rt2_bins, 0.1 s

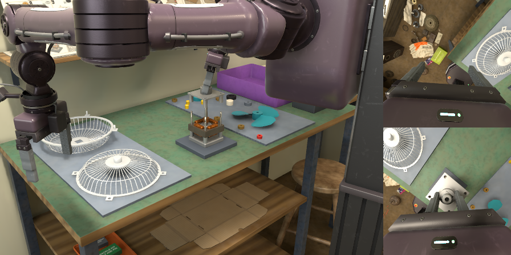R 430 -111 207, 23 13 -97, 49 -87 0, 37. L 443 462 196, 0 0 -100, 33 -95 0, 110. Base. Camera -218 866 589, 54 -74 -41, -81 -58 -1

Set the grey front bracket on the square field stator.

0 129 128 121 128 128 128 192 128 128 128 128 128 128 0 128 128 128
